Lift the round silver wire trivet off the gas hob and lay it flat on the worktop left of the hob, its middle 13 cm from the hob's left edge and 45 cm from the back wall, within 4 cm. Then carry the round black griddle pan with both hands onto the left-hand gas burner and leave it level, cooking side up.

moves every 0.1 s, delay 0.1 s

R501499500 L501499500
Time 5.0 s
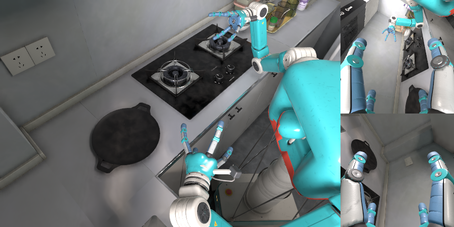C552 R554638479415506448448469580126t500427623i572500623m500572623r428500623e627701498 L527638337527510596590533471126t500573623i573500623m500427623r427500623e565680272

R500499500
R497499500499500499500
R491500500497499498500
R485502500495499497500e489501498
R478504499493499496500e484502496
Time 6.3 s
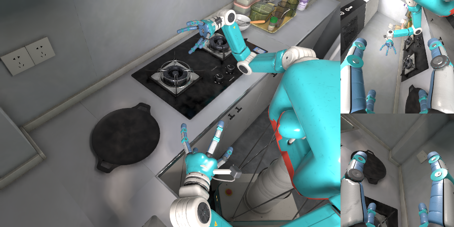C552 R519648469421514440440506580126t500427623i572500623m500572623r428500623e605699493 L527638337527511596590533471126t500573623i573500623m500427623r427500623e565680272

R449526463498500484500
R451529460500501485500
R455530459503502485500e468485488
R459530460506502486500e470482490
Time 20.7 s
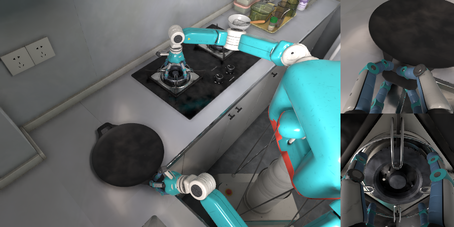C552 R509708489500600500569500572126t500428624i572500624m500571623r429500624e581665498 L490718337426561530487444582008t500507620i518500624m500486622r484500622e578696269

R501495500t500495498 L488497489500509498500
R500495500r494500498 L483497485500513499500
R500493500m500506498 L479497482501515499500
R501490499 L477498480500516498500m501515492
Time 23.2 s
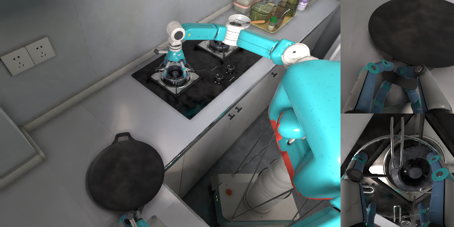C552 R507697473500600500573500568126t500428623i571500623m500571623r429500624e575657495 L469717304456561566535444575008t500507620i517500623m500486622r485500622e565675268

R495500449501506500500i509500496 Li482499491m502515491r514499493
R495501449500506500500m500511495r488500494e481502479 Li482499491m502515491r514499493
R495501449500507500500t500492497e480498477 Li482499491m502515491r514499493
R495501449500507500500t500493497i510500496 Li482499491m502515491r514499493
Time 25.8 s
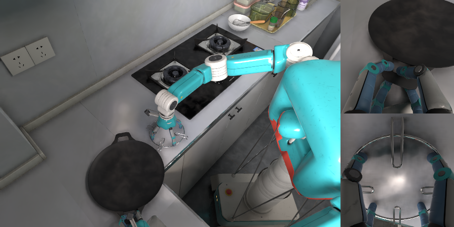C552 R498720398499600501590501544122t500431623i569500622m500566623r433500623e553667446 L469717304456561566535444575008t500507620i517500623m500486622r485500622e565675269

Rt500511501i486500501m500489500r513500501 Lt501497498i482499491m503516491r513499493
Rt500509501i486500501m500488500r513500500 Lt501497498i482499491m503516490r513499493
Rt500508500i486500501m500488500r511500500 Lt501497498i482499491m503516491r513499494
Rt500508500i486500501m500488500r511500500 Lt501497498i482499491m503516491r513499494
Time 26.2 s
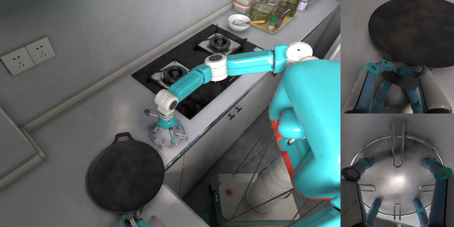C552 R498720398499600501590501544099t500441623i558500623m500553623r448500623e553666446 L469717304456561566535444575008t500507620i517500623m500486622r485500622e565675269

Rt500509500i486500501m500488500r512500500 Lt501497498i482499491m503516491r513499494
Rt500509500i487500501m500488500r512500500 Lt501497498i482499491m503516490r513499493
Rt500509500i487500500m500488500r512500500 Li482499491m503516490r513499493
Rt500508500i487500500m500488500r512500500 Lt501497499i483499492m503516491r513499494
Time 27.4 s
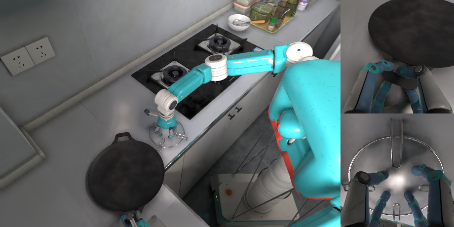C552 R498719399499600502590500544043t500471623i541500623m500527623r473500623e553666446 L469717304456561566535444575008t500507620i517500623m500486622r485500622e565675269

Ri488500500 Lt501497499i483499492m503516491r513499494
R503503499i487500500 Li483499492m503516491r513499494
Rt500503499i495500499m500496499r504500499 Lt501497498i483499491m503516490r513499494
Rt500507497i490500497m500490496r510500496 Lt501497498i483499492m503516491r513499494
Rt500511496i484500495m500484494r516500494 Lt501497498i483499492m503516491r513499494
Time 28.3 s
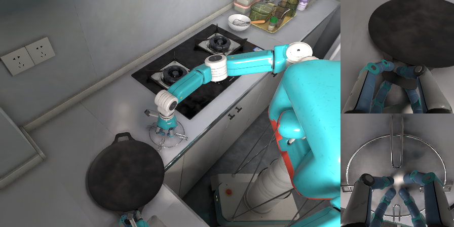C552 R498720399500600501590500544018t500483619i523500620m500514618r487500619e553667446 L469717304456561566535444575008t500507620i517500623m500486622r485500622e565675268

R500487500t500492502i504500503 Lt501497498i483499491m503516490r513499494
R499481500500499502500t500498500i501500500 Li483499492m503516491r513499494
R496480500499496504500 Lt501497499i483499492m503516491r513499494
R493483501499494507500t500502499 Lt501497499i483499492m503516491r513499494
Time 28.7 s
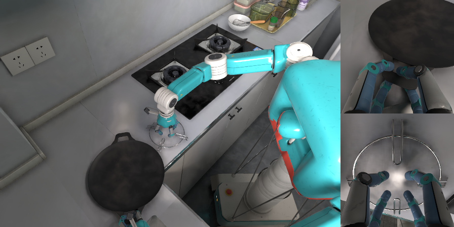C552 R498715398499600501590501544041t500472624i527500624m500526623r474500623e552664447 L469717304456561566535444575008t500507620i517500623m500486622r485500622e565675268

R489488501499492510500 Lt501497498i483499491m503516490r513499494
R486492500499489512500t500501500 Lt501497498i483499492m503516491r513499494
R484495500499488513500 Lt501497498i483499492m503516491r512499494
R484495500498488514500 Lt501497498i483499491m503516490r512499494
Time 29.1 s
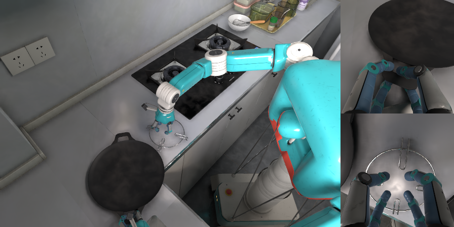C552 R493710398486599498582513555040t500473623i526500623m500526623r474500623e552662450 L469717304456561566535444575008t500507620i517500623m500486622r485500622e565675268

R484496500498488514500 Lt501497498i483499491m503516490r512499494
R483496501499488514500 Lt501497498i483499491m503516490r512499494
R484496500499488514500 Li483499492m504516491r512499495
R484495501498488515500 Lt501497499i483499492m504516491r512499495
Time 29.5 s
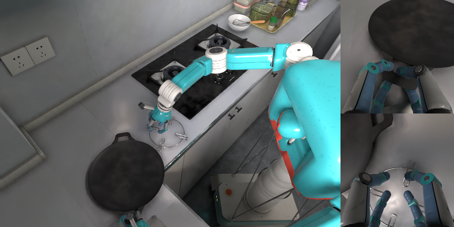C552 R485709398467594492566529569040t500473623i526500623m500526623r474500623e553663454 L469717304456561566535444575008t500507620i517500623m500486622r485500622e565675268

R484495501498487515500 Lt501497499i483499492m504516491r512499495
R483496501498487514500 Lt501497498i483499492m504516490r513499494
R483496500498488514500 Lt501497498i483499492m504516491r513499494
R483496500498488514500 Lt501497498i483499492m504516491r512499494
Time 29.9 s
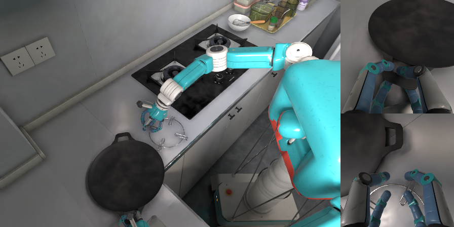C552 R477707398451585481544543579040t500473623i526500623m500526623r474500623e555664459 L469717304456561566535444575008t500507620i517500623m500486622r485500622e565675268

R483496501499488514500 Lt501497498i483499492m504516491r512499494
R483495502499488514500 Lt501497498i483499492m504516490r512499494
R485495501498489513500 Lt501497498i483499492m504516490r512499494
R487497501498491511500 Lt501497498i483499492m504516490r512499494
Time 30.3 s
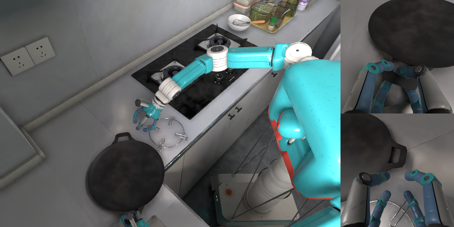C552 R469705398439573470519551584040t500473623i526500623m500526623r474500623e556666462 L469717304456561566535444575008t500507620i517500623m500486622r485500622e565675268

R491498500499494508500 Lt501497498i483499491m504516490r512499494
R495497499499496505500 Lt501497499i483499492m504516491r512499495
Lt501497499i483499492m504516491r512499495
Lt501497498i483499492m504516490r512499494
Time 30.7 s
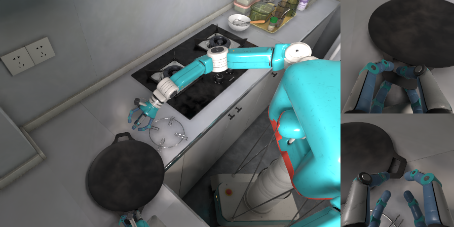C552 R464705397434564461503554584040t500473623i526500623m500526623r474500623e557668463 L469717304456561566535444575008t500507620i517500623m500486622r485500622e565675268

Lt501497498i483499492m504516490r512499494
Lt501497498i483499492m504516490r512499494
R500499500 Lt501497498i483499492m504516490r512499494
R499502498 Lt501497498i483499492m504516490r512499494
R497505496 Lt501497498i483499492m504516490r512499494
R495511494500501500500 Lt501497498i483499492m504516490r512499494
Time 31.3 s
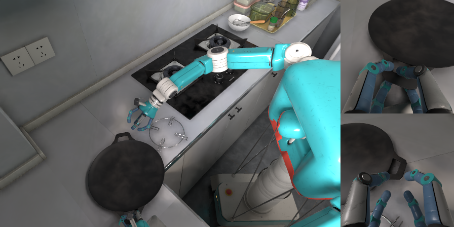C552 R464705397434564461503554584040t500473623i526500623m500526623r474500623e557668462 L469717304456561566535444575008t500507620i517500623m500486622r485500622e565675268

R493515493 Lt501497498i483499492m504516490r512499494
R493517493 Lt501497498i483499492m504516490r512499494
R493516495 Lt501497498i483499492m504516490r512499494
R492511495 Lt501497498i483499492m504516490r512499494
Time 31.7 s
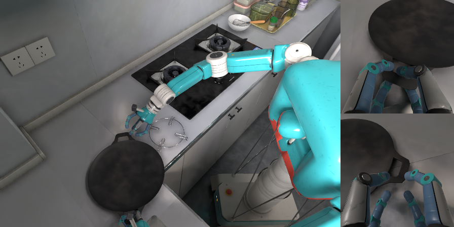C552 R461712394434564462504554584040t500473623i526500623m500526623r474500623e556671456 L469717304456561566535444575008t500507620i517500623m500486622r485500622e565675268

R491506495 Lt501497498i483499492m504516490r512499494
R491502494 Lt501497498i483499492m504516490r512499494
R491500494 Lt501497499i483499492m504516491r512499495
R493500495 Lt501497499i483499492m504516490r512499495
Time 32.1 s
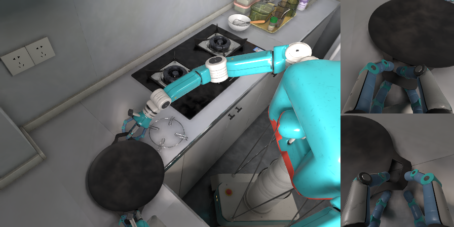C552 R456716392434564462504554584039t500473623i526500623m500526623r474500623e554671447 L469717304456561566535444575008t500507619i517500623m500486622r485500622e565675268

R496500497 Lt501497498i483499492m504516490r511499494
R499499499m500502501 Lt501497498i483499492m504516490r512499494
Rr499500500 Lt501497498i483499492m504516490r512499494
Rm500503501 Lt501497498i483499492m504516490r512499495
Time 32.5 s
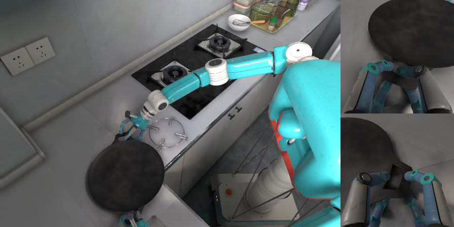C552 R455716391434564462504554584039t500473623i526500623m500525623r474500623e554671444 L469717304456561566535444575008t500507620i517500623m500486622r485500622e565675268

Lt501497498i483499492m504516490r511499495
Rt500504500i495500500m500497501r504500500 Lt501494496i477499487m504521486r516499491
Rt500512500i488500500m500489500r512500500 Lt501485490i466499475m504532474r529499480
Rt500512500i488500500m500488500r512500500 Lt501479483i459499463m503538463r536499469
Rt500512500i488500500m500488500r513500500 Lt501480484i458499463m503538463r536499470
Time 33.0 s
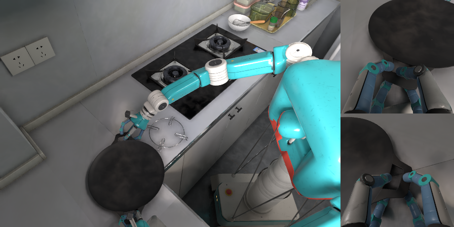C552 R455716391434565462504554584027t500480623i520500624m500520624r479500624e554671444 L469717304456561566535444575006t500506619i517500623m500487622r486500621e565675268

R501499499t500505497i490500495m500491496r508500496 Lt501481484i460499466m503537463r535499471
Ri489500493m500492494r508500494 L501500499499500498500t501481484i460499466m503537463r534499471
Rt500501497i488500493m500491494r509500494 Lt501481484i460499466m503537463r534499472
Rt500502498i486500493m500491494r509500495 Lt501481484i460499466m503537463r533499472
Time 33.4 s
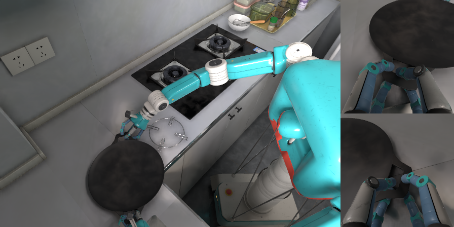C552 R454716391433564462504554584014t500488621i519500623m500515622r485500622e554671444 L469717304455560566536444575005t500506619i516500623m500487621r487500621e565675268

R501499500i485500493m500490494r510500495 Lt502481485i460499466m503537463r533499472
Rt500503498i484500492m500489494r511500494 Lt502481485i460499466m503537463r533499472
Ri483500491m500488493r512500493 Lt502481485i460499466m503537463r533499472
Rt500503499i481500491m500487493r513500493 Lt502481484i460499465m503537462r533499472
Rt500503499i480500490m500486492r514500492 Lt502481484i460499465m503537462r533499472
Rt500503498i479500489m500485491r515500491 Lt502481485i460499466m503537463r533499473
Rt500503498i478500488m500484490r516500491 Lt502481485i460499466m504537463r533499473
Rt500504497i476500487m500482489r517500490 Lt502481485i460499466m504537463r533499473
Ri475500486r518500489 Lt502481485i460499466m504537463r533499473
Rt500505497i474500485m500481488r519500488 Lt502481484i460499466m504537462r533499473
Ri473500484m500480487r520500487 Lt502481484i460499466m504537462r532499473
Rt500506497i472500484m500479486r521500487 Lt502481484i460499465m504537462r532499473
Rt500506496i471500482m500478485r522500485 Lt502481484i460499465m504537462r532499473
Ri470500481m500477484r523500485 Lt502481485i460499466m504537462r532499474
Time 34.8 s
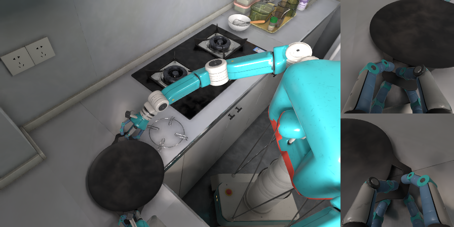C552 R454716391433563462503554584006t500494617i519500622m500513621r487500621e554671444 L468717304455560566536444575005t500506619i516500622m500487621r488500621e565675268

Rt500507495i469500480m500476483r524500484 Lt502481485i460499466m504537462r532499474
R502497500500500500500i468500479m500475482r525500483 L503498500498500499500t502481485i460499466m504537462r532499474
R502495500499501502500t500508495i467500478m500474481r525500482 L503496500498500502500t502481485i460499466m504537462r532499474
R502490501498501505500t500509494i467500477m500474480r525500481 L503492500498501505500t502481485i460499466m504537462r531499475
R501484501498500508500t500510493i466501476m500473480r525501481 L503486500497501507500t502480484i460499466m504537463r530499476
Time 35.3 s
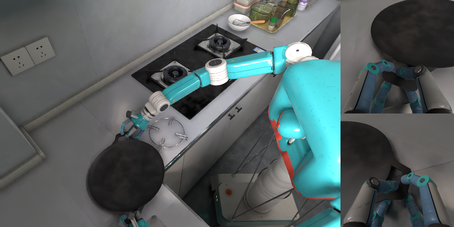C552 R454715391430560462502555584005t500494617i518500622m500512621r489500620e554672445 L469716304452559565537446576004t500506619i516500622m500488621r490500620e566676266

R501478501498500510500t500511492m500474480 L503479500497501509500t502480483i461499466m504535464r526499478
R501472501498500510500t500512491 L503473500497501509500t502480483i461499467m505533466r523499481
R501468502498500509500t500513490i470500477r520500484 L503469500497501509500t502480483i463499469m505532468r519499485
R501469503498500508500t500514489i470500476m501475481r520500484 L502468501498502509500t502481484m505531470r518499487
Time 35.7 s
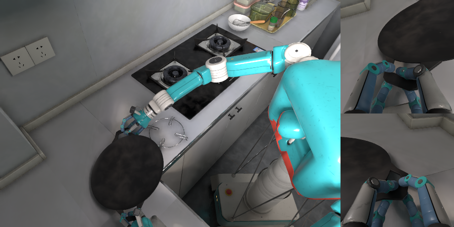C552 R454705390422547460493557582002t500493618i513500621m500509618r493500618e556673453 L469707304443554562543456578001t500506619i514500622m500491619r495500618e571677259

R501476502499500506500t500515488i469500475m501474480r521500483 L502475500498502507500t502481484m506531470r517499487
R500483501500499505500i469500474m501474479r522500482 L502482499499502505500t502481484i463500470m506531470r517500488
R500489501t500516487i468500473m501473478 L502488499499502503500t502480484m506531470r516500488
Rt500517486i467500472m501472477r523500481 Lt502480484i464500470m504530472r525500476
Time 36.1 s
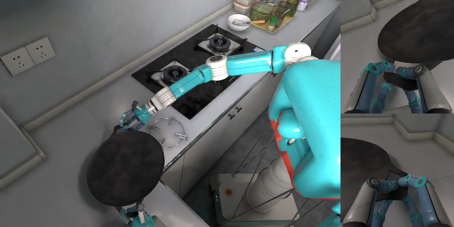C552 R454699390419542460489558581002t500494617i513500621m500509618r494500618e557674455 L469701304440551562546459578002t500506619i514500622m500491619r495500618e572676256

Ri467500471m501471476r524500480 Lt502480483m505530472
Lt502480483m506530472r521500482
Lt502480483m506530473
Rt500517485i466499470m501471476r523499480 Lt502480483i463500470m506530473e498494497
Lt502480483m506530473r521501481e498488494
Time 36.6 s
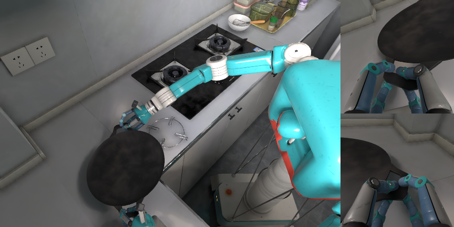C552 R454699390418542460489558581002t500494617i513500621m500509618r494500618e557674455 L469701304440551562547459578002t500506619i514500622m500491619r495500618e572676256

R501494501 Lt502480483m506529473r522501481e498485494
L501494499t502480483i463501470m506529474r522501481e498484495
R502494503i467499470m501471476r523499480 L502495501t502479483i463501470m506529474r522501481e497487496
R502494508i467499470m501471476r523499480 L502493505t502479483i463501470m506529474r522501481
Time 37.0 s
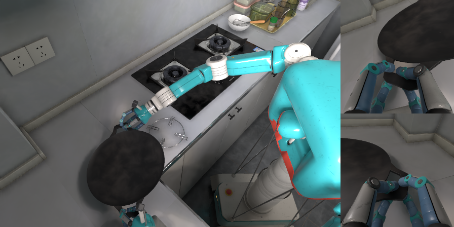C552 R454699391418542460489558581002t500494617i513500621m500509618r494500618e557674455 L469701304440551562547459579002t500506619i514500622m500491619r495500618e571671254

R502491516500498500500i467499470m501471476r523499480 L502491514499503501500t502479482i463501470m506529474r522501480
R503488528500497501500t500518485i467499471m501471477r523499481 L502488525t502479482i463501470m506529474r522501480
R503486538501496501500i467499471m501472477r523499481 L503487536499504502500t502479482i464501470m506528475r522501480
R504485546501496501500t501518484i467499471m502471476r523499481 L504485544499505502500t502479482i463501470m506528475r522501480
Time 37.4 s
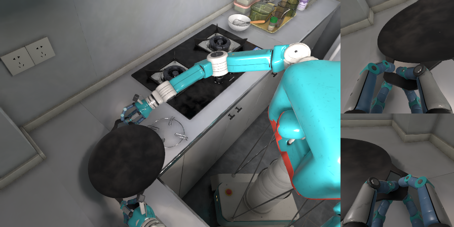C552 R455697399419541458488558581002t500494617i512500620m500509619r494500618e558673461 L469699312441550563548459578002t500507619i514500622m500491619r495500618e570669255

R505482550500496502500i467499471m502471476r523498481 L504484547499506502500t502479482i463501470m506528475r522502479
R506483551501496501500i467499471m502471476r523498481 L505484549499506502500t502479482i463501470m506528476r523502479
R506483551501496501500i467499471m502471476r523498481 L505485549499506502500t502478481i463502470m506528476r523502479
R508483550500496502500i467498471m502471476r523498481 L507486548499506502500t502478481i463502470m506528476r523502479
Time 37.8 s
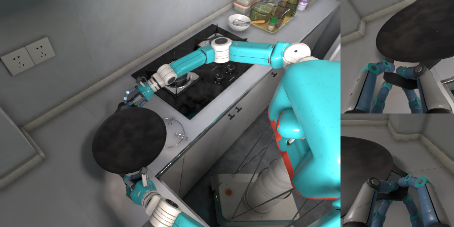C552 R456693419420541455484557580002t500494617i512500620m500509619r494500618e562666476 L469695332443549566552459575002t500507620i515500622m500491619r495500618e565666262

R512486550500497503500i467498472m502471476r523498481 L510488548499506503500t502478481i463502470m506528476r523502478
R516489549501499504500i467498472m502471476r523498481 L513491548499506504500t502478481i463502470m506528476r523502478
R519490548501500504500i467498472m502471476r523498481 L516494547499506504500t502478481i463502470m506528477r523502478
R521492548500500504500t501518483i467498472m502471476r522498481 L517494547499506505500t502478481i463502470m506528477r524502478
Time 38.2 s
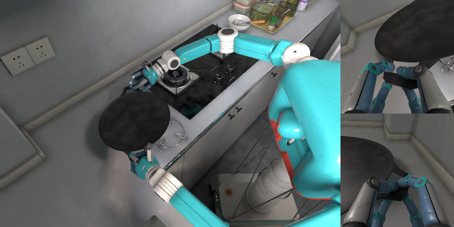C552 R461690440420538455482557580002t500494617i512500620m500510619r494500618e570661489 L472693353445547569556461573003t500507620i515500622m500491619r495500618e560665271

R522492549500500505500t501518483i467498472m502471476r522498481 L518495547499506505500t502477480i463502469m506528477r524502477
R522492549500501505500t501518483i467498472m502471476r522498481 L518495547499506505500t502477480i463502470m506528477r524503477
R521492548500501504500i467498472m502471476r522498481 L518495546499506505500t502477480i463502470m506527477r524503477
R521493548500501504500i467498472m502471476r522498482 L519495546499507505500t502477480i463503470m506527478r524503477
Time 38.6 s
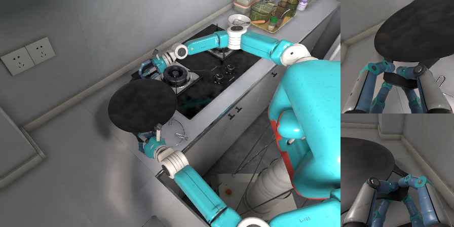C552 R470690461416533456481557580002t500494617i512500620m500510619r494500618e583664500 L478693373445544571562464570003t500507620i514500622m500491620r495500618e557665280

R522493548500501505500i467498472m502471476r522498482 L519495546498507504500t502477480i463503470m506527478r524503477
R524494548500501504500t501519483i467498472m502471476r522498482 L520496545498506504500t502477480i463503471m506527479r524503477
R525495546500502504500i468498472m502471476r522498482 L522497543499506504500t502477480i463503471m507527479r524503477
R527496543501503503500i468498472m502471476r522498482 L523498540499506503500t502477480i463503471m507526479r524503477
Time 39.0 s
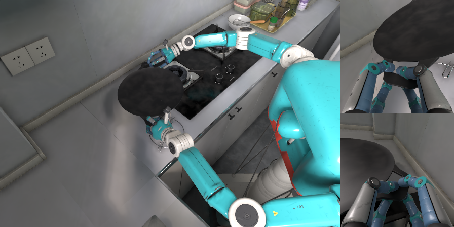C552 R479690480414529459481557580002t500494617i512500620m500510619r494500618e596670506 L484693393447542574567467567003t500507620i514500622m500491620r495500618e555666293

R528497541501504502500t501519482i468498472m502471476r522498482 L524499539499505503500t502477480i464503471m507526479r524503477
R529497541501504502500t501519482i468498472m502471476r522498482 L525499538499505503500t502477480i464503472m507526480r524503477
R530498540500504502500t501519482i468498472m502471476r522498482 L526501537499506502500t502477480i464503472m507526480r524503477
R530498540500505502500t501518482i468498472m502471476r521498482 L525500536499506502500t502477480i464503472m507526480r524504477
